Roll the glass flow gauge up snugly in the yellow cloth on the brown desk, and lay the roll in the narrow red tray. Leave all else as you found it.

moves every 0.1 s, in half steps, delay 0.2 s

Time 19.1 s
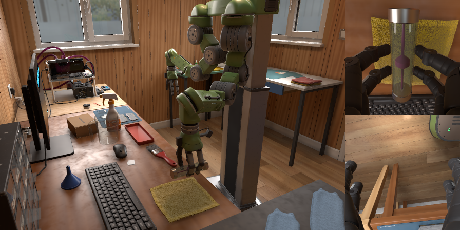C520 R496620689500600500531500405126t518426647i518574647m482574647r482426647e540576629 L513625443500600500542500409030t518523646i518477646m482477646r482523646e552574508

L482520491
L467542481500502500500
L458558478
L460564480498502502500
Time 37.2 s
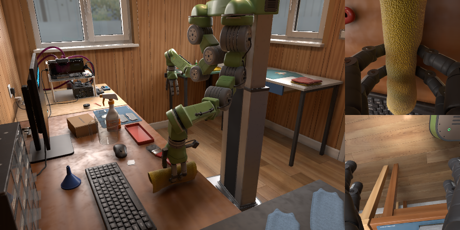C520 R495620689500600500531500405126t518426647i518574647m482574647r482426647e540576629 L498633453490597523538525411036t518526647i518474647m482474647r482525647e546577503

L473464601498540500500
L474468603498542500500
L474474603500542500500
L474478605500540502500
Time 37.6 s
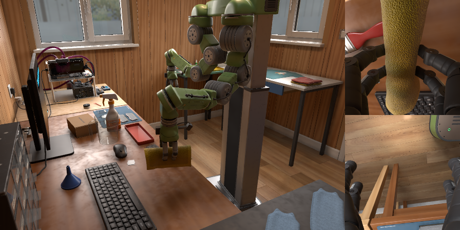C520 R495620689500600500531500405126t518426647i518574647m482574647r482426647e540576629 L493623472496597523514523404036t518526647i518474647m482473647r482525647e548574514

L474484605500540502500
L474488605498540500500
L474490605498540500500
L474492607498540502500
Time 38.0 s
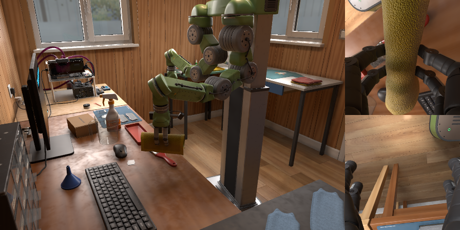C520 R495620689500600500531500405126t518426647i518574647m482574647r482426647e540576629 L487619494502598522486522403035t519526647i518474647m482473647r482524647e549571523

L474496605498540502500
L474498605500540502500
L474500605500540502500
L476506605498540500500
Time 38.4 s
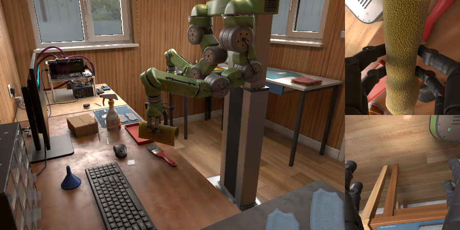C520 R495620689500600500531500405126t518426647i518574647m482574647r482426647e540576629 L481617517507598518458519411035t519526647i518474647m482473647r482524647e548571530

L476512603498538500500
L474516603500538502500e472502529
L474520603500540502500e470502531
L475520601498540502500e467502534
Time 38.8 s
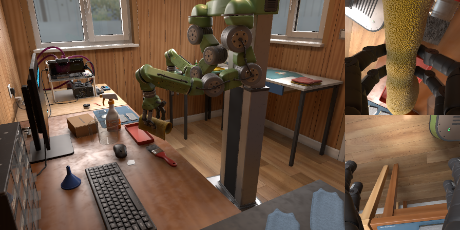C520 R495620689500600500531500405126t518426647i518574647m482574647r482426647e540576629 L476619539512598513434518427035t519526647i518474647m482473647r482524647e544571535

L476520595498536502500e465502536
L479518584500532502500
L488510551500520502500
L497502517
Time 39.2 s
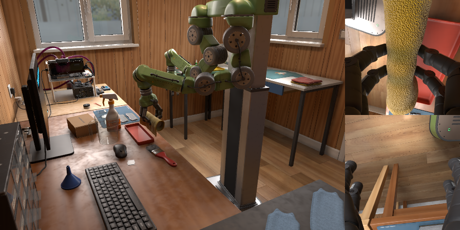C520 R495620689500600500531500405126t518426647i518574647m482574647r482426647e540577629 L470624561515599508416517448035t519526647i518474647m482473647r482524647e536571542

hold
L503498495502500502500
hold
hold
